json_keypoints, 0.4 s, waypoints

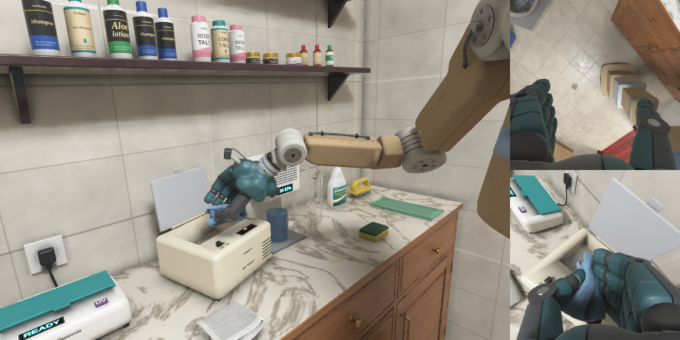R 558 -517 1047, 74 -19 -65, 6 -94 34, 9, tips 0 -28 178, 43 7 183, 14 7 183, -14 8 183, -43 7 183. L 283 336 1287, 0 0 -100, 0 -100 0, 156, tips 0 97 180, 43 -93 183, 14 -93 183, -14 -93 183, -43 -93 183. Camera 378 278 1339, 10 -97 -23, -99 -9 -5
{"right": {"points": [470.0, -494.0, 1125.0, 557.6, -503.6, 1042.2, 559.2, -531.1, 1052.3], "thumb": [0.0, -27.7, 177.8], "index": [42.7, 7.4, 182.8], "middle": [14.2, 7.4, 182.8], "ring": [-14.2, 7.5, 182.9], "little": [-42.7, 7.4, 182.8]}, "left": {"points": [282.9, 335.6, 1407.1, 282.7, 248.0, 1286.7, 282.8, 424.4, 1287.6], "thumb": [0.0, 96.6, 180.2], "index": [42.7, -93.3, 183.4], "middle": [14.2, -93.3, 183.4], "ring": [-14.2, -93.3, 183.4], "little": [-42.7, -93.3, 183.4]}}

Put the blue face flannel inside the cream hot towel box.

{"right": {"points": [547.3, -517.9, 1099.9, 622.4, -556.9, 1014.2, 617.3, -575.2, 1020.4], "thumb": [0.0, -14.1, 173.3], "index": [42.7, -0.2, 179.6], "middle": [14.2, -0.2, 179.6], "ring": [-14.2, -0.1, 179.6], "little": [-42.7, -0.2, 179.6]}, "left": {"points": [284.5, 335.2, 1406.8, 284.0, 247.6, 1286.3, 284.1, 424.0, 1287.2]}}
